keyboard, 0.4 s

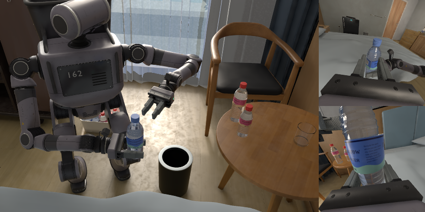R -53 775 755, 100 4 -8, -8 0 -100, 57. L -25 654 824, -46 17 -87, -88 -2 47, 34. Camera 1533, 1 60 80, 100 -2 0

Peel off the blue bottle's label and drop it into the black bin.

R> x6 L> d11 f43 s13 k6 e8 j3
